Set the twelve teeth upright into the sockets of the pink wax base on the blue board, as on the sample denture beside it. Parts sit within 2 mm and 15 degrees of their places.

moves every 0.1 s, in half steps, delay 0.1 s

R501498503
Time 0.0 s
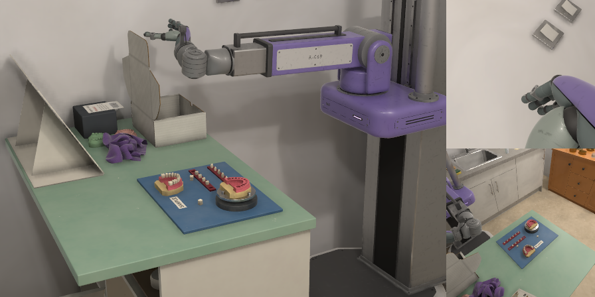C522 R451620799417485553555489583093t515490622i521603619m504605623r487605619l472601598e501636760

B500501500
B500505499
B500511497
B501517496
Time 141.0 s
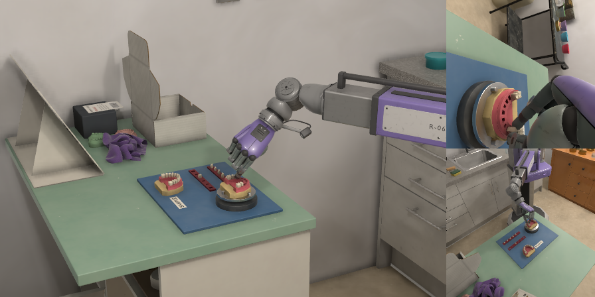C522 R506684672453584525457503410000t515540622i518559621m506537587r491532578l482532570e561639673

hold
R502500501
hold
hold
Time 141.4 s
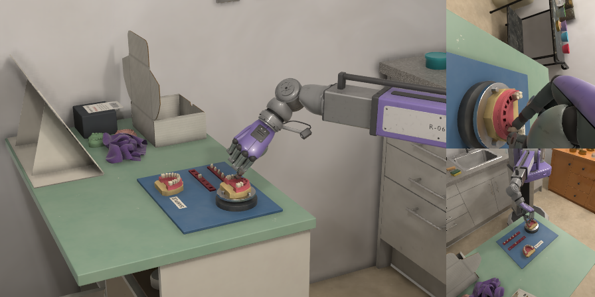C522 R506684672453584525457503410000t515540622i518559621m506537587r491532578l482532570e561639673

R500498500
hold
hold
hold
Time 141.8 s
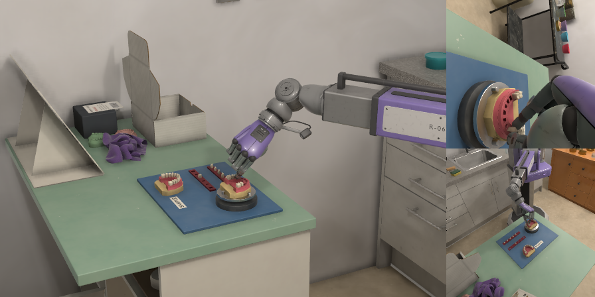C522 R506684672453584525457503410000t515540622i518559621m506537587r491532578l482532570e560639673

R502500501
hold
R501500498
hold
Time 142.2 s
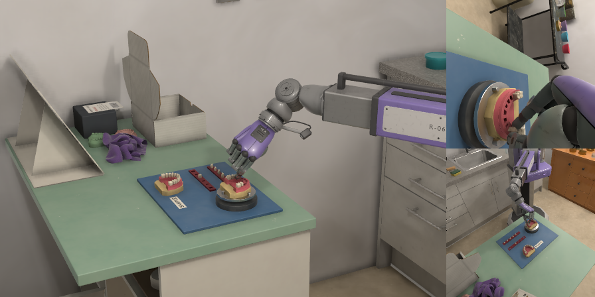C522 R506684672453584525457503410000t515541622i518559621m506537587r491532578l482532570e561640673

hold
hold
Rt499497499i499502500
Rt500498499
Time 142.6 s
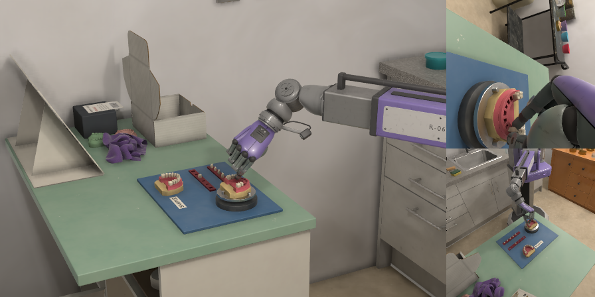C522 R506684672453584525457503410000t515540622i518559621m506537587r491532578l482532570e560640672

Rt501498499
Rt500495500i500502500
Rt499494501i501504501
Rt498494501i501504501
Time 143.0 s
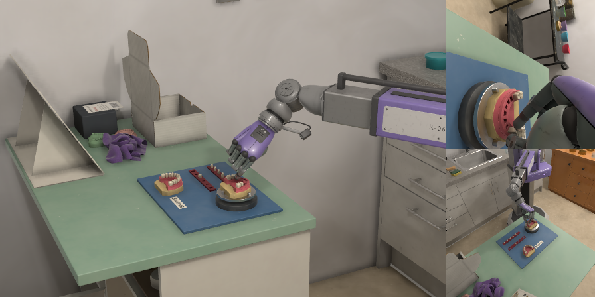C522 R506684672453584525457503410000t515536622i517561621m506537587r491532578l482532570e560640672

Ri501501500
Ri501500500
Rt499499499i501499500
Ri501498500
hold
Ri501500500
hold
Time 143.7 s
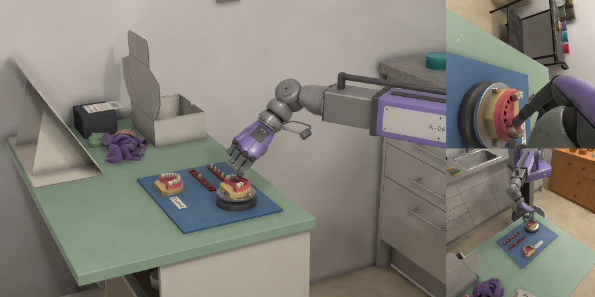C522 R506684672453584525457503410003t513531621i520562622m506537587r491532578l482532570e560640672

R502494501t501499500i495508501
R502482501t502499500i495506501
R501476503500502500500
R498474506500508500500i499500500
R496480511499516502500i500497500
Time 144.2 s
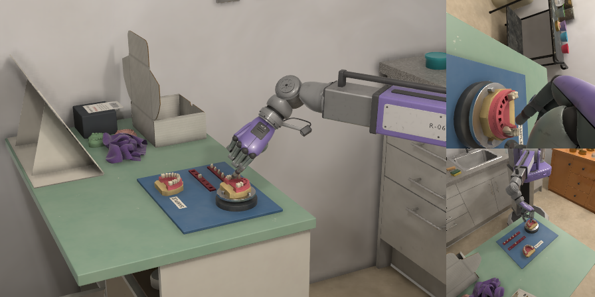C522 R506681672453584526456503410007t515530622i515569623m506537587r491532578l482532570e561636672

R493486519501522503500
R491492526501528503500
R489496532501532503500t500503500
R487498538501534503500t501508498i501494499m500498496r501499496l501499498
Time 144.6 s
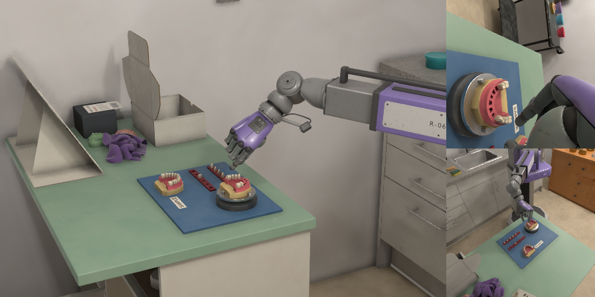C522 R505679676456584532444502417006t515530621i515566623m506537587r491532578l482532570e561635672

R486502542501536503500t500499500i500498500m500499500r500500499l501500501
R485506543501538503500t500497501i499500500m500500501
R485508543501538503500i499502500m500501502r500500501l500501502
R486512542501536503500i500501500
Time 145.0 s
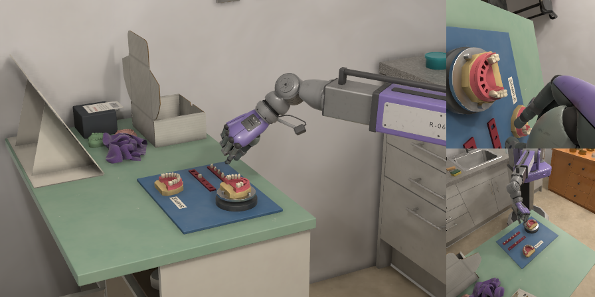C522 R502679685465583542425502434003t515532621i516563622m506536586r491531578l482532570e560636671

R486516540503536503500
R488522536503534503500
R490526528501530503500
R493532521501524503500
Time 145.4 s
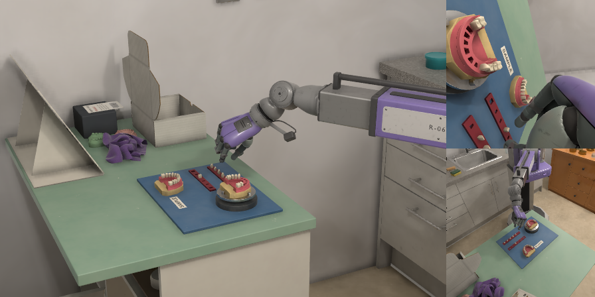C522 R499683694475582551411501455005t515530622i516564622m506536587r491531578l482532571e557640671

R495538513502518501500
R497538508502510501500
R501532503
R502522501500502500500
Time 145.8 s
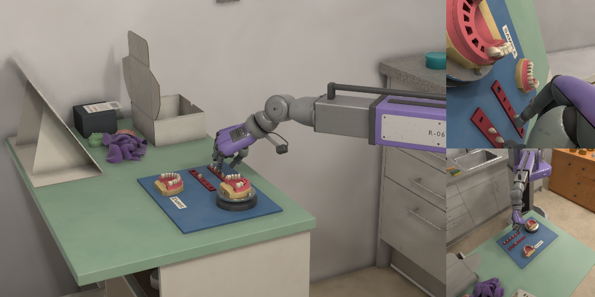C522 R498690697481582554405500467005t515530622i516564622m506536587r491531578l482532571e555646670

hold
hold
hold
R502506501
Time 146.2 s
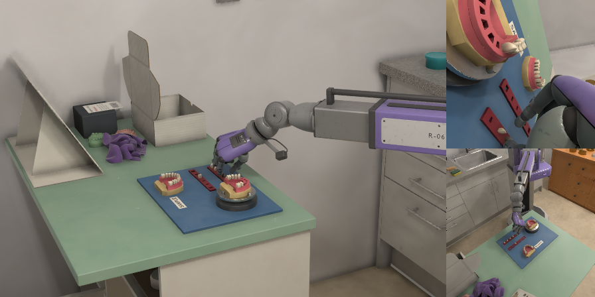C522 R498693697482582554405500468005t515530622i516564622m506536587r491531578l482532571e555648669

R502514501
R502516501
R500514500
R500512500
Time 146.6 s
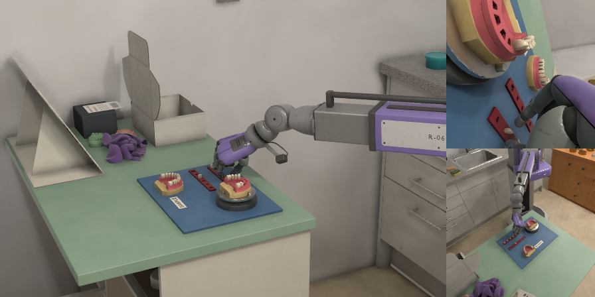C522 R498696697482582554405500468005t515530622i516564622m506536587r491531578l482532571e555650670

R501508498
R503504499
hold
hold
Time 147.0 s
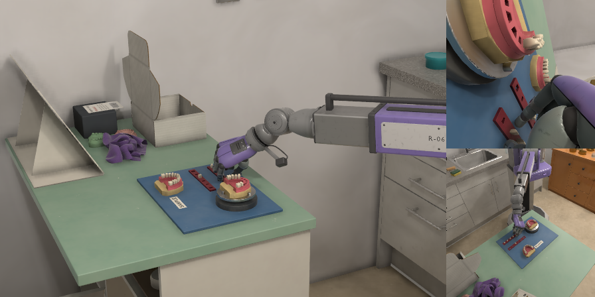C522 R498698697482582554405500468005t515530622i516564622m506536587r491531578l482532571e555652669

hold
Rt500504500i502496499
hold
Rt500505500i502496499
Rt500505500i501496499
Rt500506499i501496499
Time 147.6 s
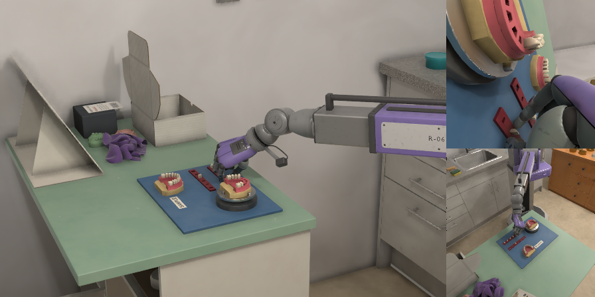C522 R498698697482582554405500468000t515534622i517561622m506536587r491531578l482532571e555652669

Rt501506499i501496499
Rt501508498i501496499
Rt501508498i501496499
Rt501508498i501496499
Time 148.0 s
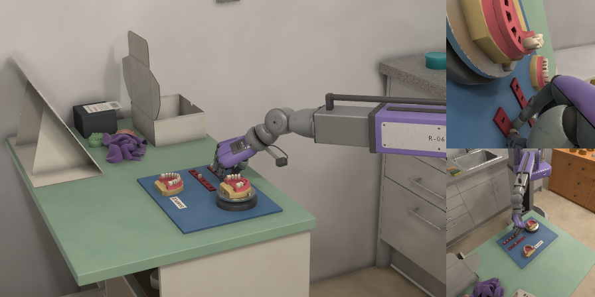C522 R498697697482582554405500468000t515540622i518559621m506537587r491531578l482532571e555652669

Rt501508498i501496499
hold
hold
hold
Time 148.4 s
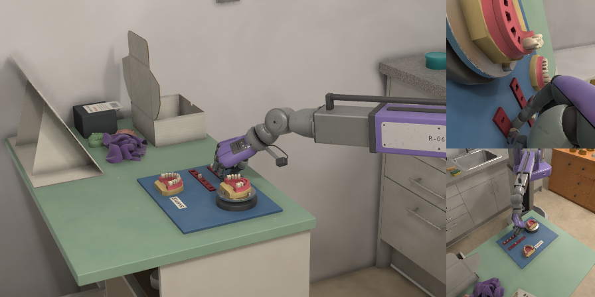C522 R498697697482582554405500468000t515541622i519558621m506537587r491531578l482532571e555652669

R500500500
R500498500t500506498
R500496500
Rt500505498
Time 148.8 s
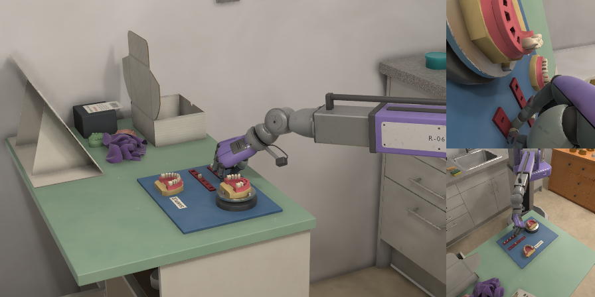C522 R498697697482582554405500468000t515541622i519558621m506537587r491531578l482532571e555652670

R502496501
R503494499
Ri501496499
R500494500t499505498
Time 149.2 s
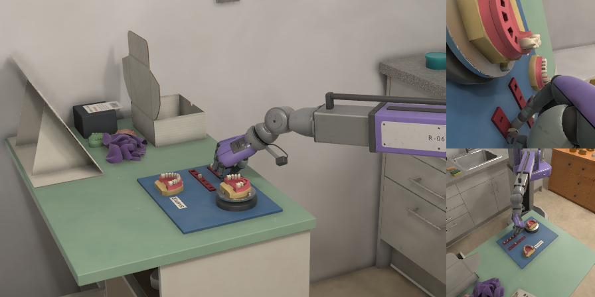C522 R498697697482582554405500468000t515541622i520558621m506537587r491531578l482532571e555651669

hold
R500494500
R503492499
R503488499
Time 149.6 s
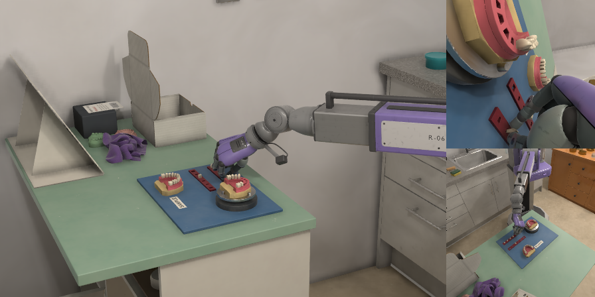C522 R498696697482582554405500468000t515541622i521557621m506537587r491531578l482532571e555651670

R500486500
R500486500
hold
hold
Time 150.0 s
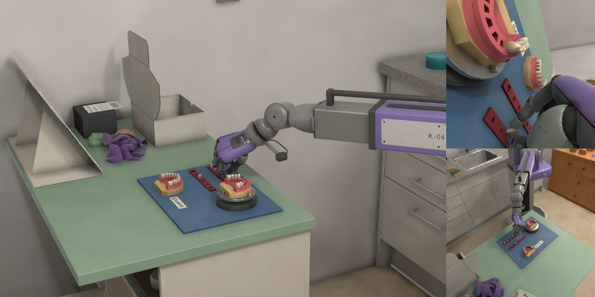C522 R498693697482582554405500468000t515541622i521557621m506537587r491531578l482532571e555649669

hold
R502486501
R503472499
R505458493499496502500
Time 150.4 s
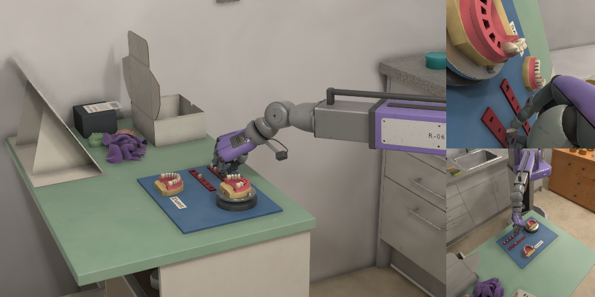C522 R498692697482582554405500468000t515541622i521557621m506537587r491531578l482532571e555647669

R508450484499492504500
R516450467498484506500
R521456450495476507500
R529468434492470510500
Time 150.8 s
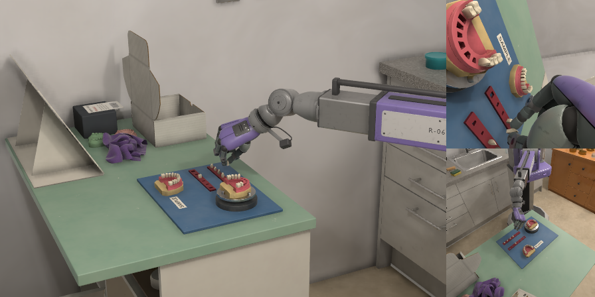C522 R500683694477582552407498463000t515541622i521557621m506537587r491531578l482532571e558641668

R534476425492466512500
R533486429492468510500
R528496438491470507500
R521504452492474506500
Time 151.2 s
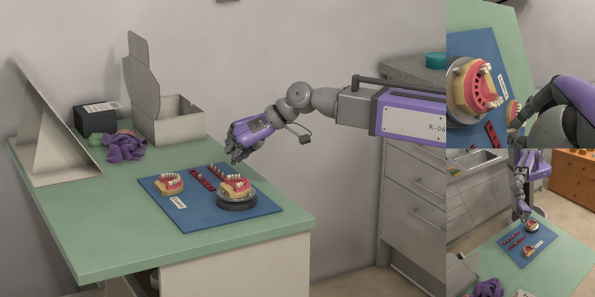C522 R506678678459582540419489442000t515541622i521557621m506537587r491531578l482532571e570639663

R514510465492480504500
R508518482495488502500
R505522493
R503516499
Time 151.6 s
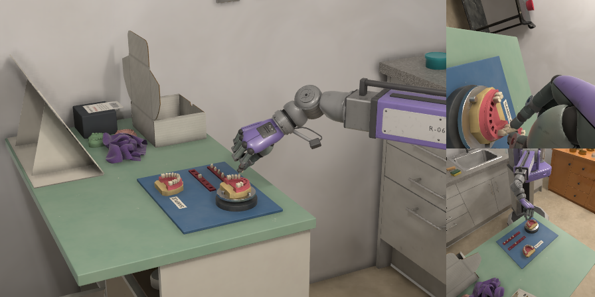C522 R508680671453582532427484433000t515541622i521557621m506537587r491531578l482532571e572641663

hold
hold
R500498500
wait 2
R500500500
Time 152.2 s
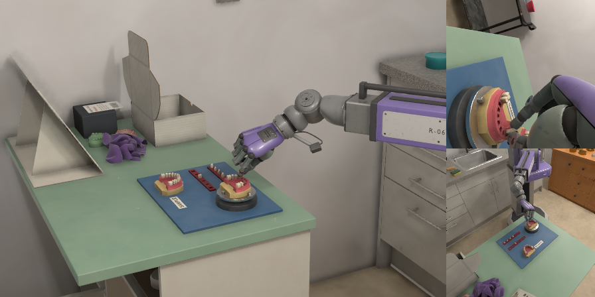C522 R508682671453582532427484433000t515541622i521557621m506537587r491531578l482532571e572643663

R499502502
R499504502
R502504501
R502504501
R502504501
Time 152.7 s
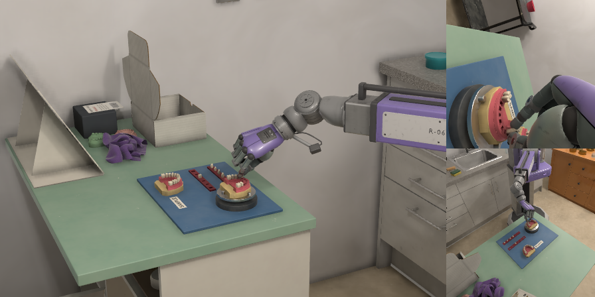C522 R508683671453582531427484433000t515541622i521557621m506537587r491531578l482532571e572644664

R500502500
hold
hold
hold
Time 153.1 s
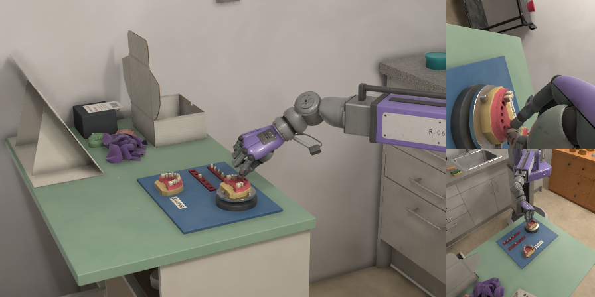C522 R508684671453582532427484433000t515541622i521557621m506537587r491531578l482532571e572644664

R502502501
hold
R500502500
hold
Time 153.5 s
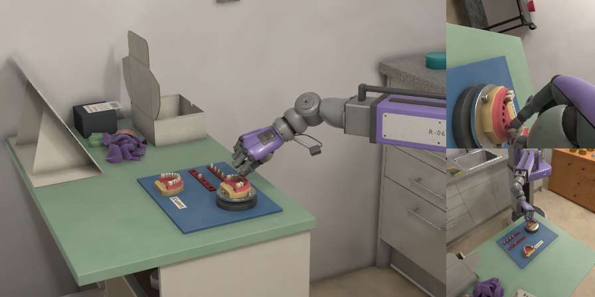C522 R508684671453582532427484433000t515541622i521557621m506537587r491531578l482532571e572645664

hold
hold
Rt499497499i499502500
Rt500498499
Rt500498499
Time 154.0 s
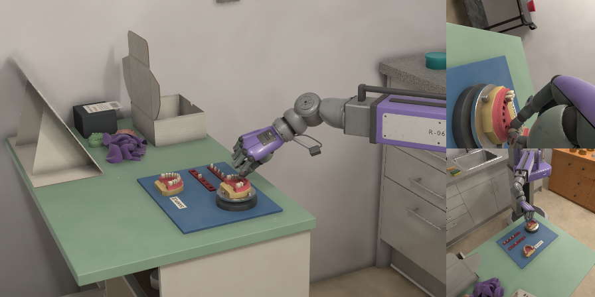C522 R508684671453582532427484433000t515539621i520558621m506537587r491531578l482532571e572645664

Rt499495500i500502500
Rt498494501i501504501
Rt498494501i501504501
Ri501502501
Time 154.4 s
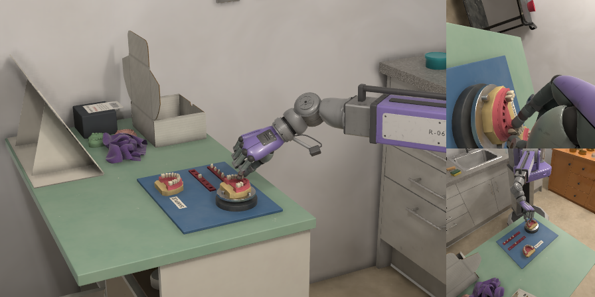C522 R508684671453582532427484433000t514534621i520561621m506536587r491531578l482532571e572645664

hold
Ri500501500
Ri500502500
Ri500501500
Ri500499500
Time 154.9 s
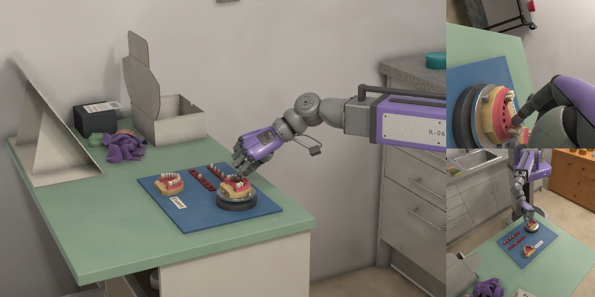C522 R508684671453582532427484433004t513532622i521564622m506536587r491531578l482532571e572645664

hold
R503492499t502499500i494508501
R503482499i494505501
R498474506501504498500
R491476520503512497500i499496499
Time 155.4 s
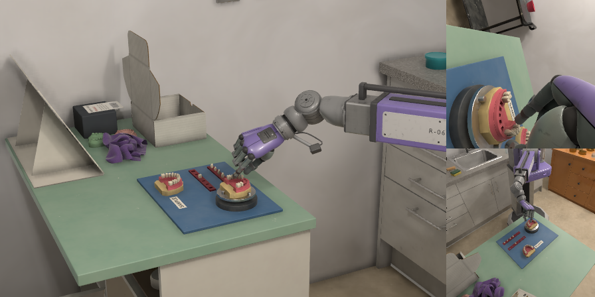C522 R508682671453582532427484433007t514531622i516569623m506536587r491531578l482532571e572644664

R482482538506518496500t501504499m500500499r500500499l501500500
R476492557506524494500t501508498i501492499m500498496r500499496l501499497
R469502576507528492500t501499500i500501500m500499500r500500499l501500500
R463510589509532493500t500497501i500502500m500500501
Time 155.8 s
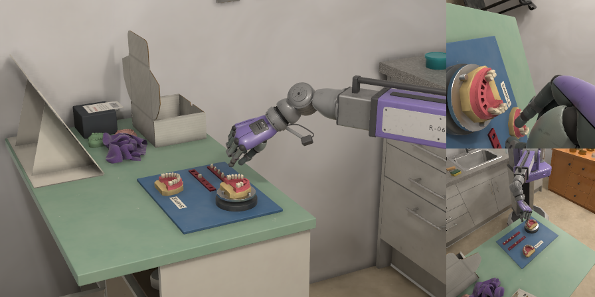C522 R505680681461583540418489444000t515535621i516563622m506535585r492531577l482532569e568640665

R462518593510534491500t500498500i500503500
R465526583510532491500t500506499i500496500m500500498r500499497l501500499
R474534563507526492500t501508497i501493499m500498496r500499496l501499496
R484542539506518496500m500498496r500499496l502499496
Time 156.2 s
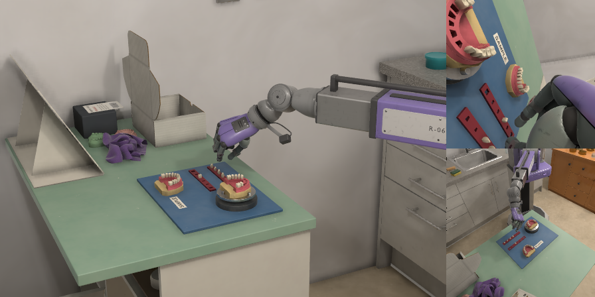C522 R497684699477582552407498463000t515535621i516563622m506536585r492531577l482532569e556641673

R493544519503510497500t499494502i499505501m500501502r500501502l500501503
R497536508t499493502i499508501
R500524500t500498501i500502501m500501502r500500501l500501503
Rt500496501i499500500m500501502r500500501l500501501
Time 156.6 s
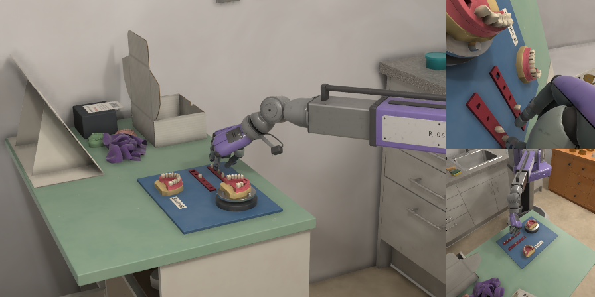C522 R496693703482582554405500469003t515533621i515566623m506536586r492532578l482532570e552647674

Rt500497501i500499500
hold
Rl500500501
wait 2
R502506501
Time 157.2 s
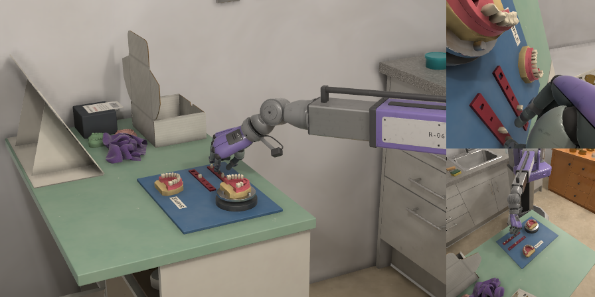C522 R496693703482582554405500469005t515531622i516564623m506537587r492532578l482532571e552649674

R502512501
R502516501
R502514501
R502512501
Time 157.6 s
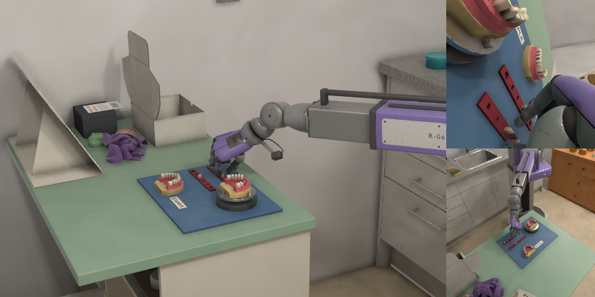C522 R496696703482582554405500469005t515531622i516564623m506537587r492532578l482532571e552650674

R500508500
hold
R501500498
hold
hold
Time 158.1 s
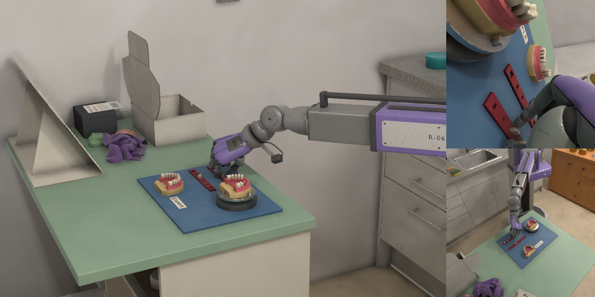C522 R496698703482582554405500469005t515531622i516564623m506537587r492532578l482532571e552652674

hold
Rt500504500i501496499
hold
Rt500505500i501496499
Rt500505500i501496499
Rt501506499i502496499
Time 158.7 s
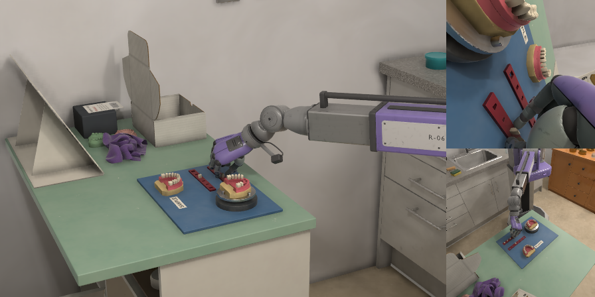C522 R496698703482582554405500469000t515535622i517561622m506537587r492532578l482532571e552652674

Rt501506499i501496499
Rt501507499i501496499
Rt501507498i501496499
Rt501508498i501496499
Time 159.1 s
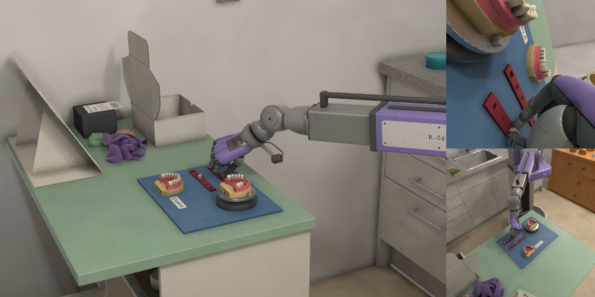C522 R496697703482582555405500469000t515539622i518558621m506537587r492532578l482532571e552652674

Rt501508498
hold
hold
Rt500507498
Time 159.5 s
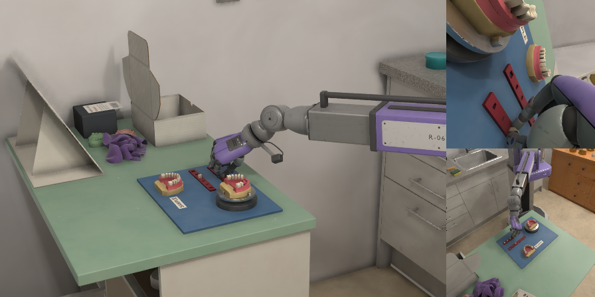C522 R496697703482582555405500469000t516540622i518558621m506537588r492532578l482532571e552652674

Rt500506498
R500498500t500505498
Rt499504498
R500496500
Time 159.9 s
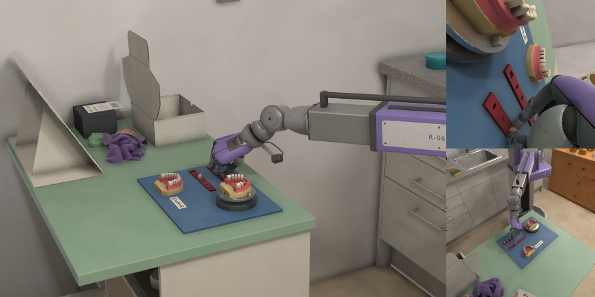C522 R496697703482582554405500469000t515540622i518558621m506537588r492532578l482532571e552652674

hold
R502494501
R503494499
R503494499t500506498
